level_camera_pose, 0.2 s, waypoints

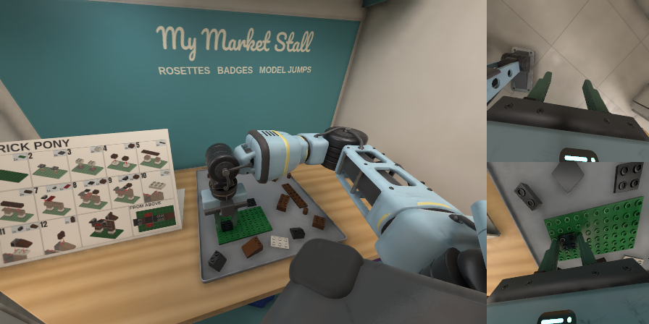R -49 398 316, 0 100 0, 96 0 29, 36. L -92 1027 -412, 23 95 -22, -71 0 -70, 60. Base. Head -45 31. Camera 1287, 0 52 86, 100 0 0
R488599329500600500596500529036 L477757147523595478429500430060 B500500500 E500500

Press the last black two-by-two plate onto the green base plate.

R488600329
